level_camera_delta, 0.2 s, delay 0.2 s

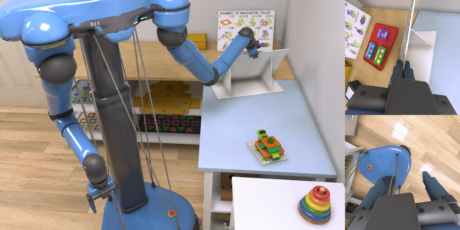R -320 981 725, 0 100 0, -83 0 -56, 94. L 437 754 1535, 41 77 50, 12 50 -86, 7. Base. Camera 1756, -3 60 80, 100 5 0

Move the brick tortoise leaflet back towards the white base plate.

R500500500 L500477499500499500494 B500500500
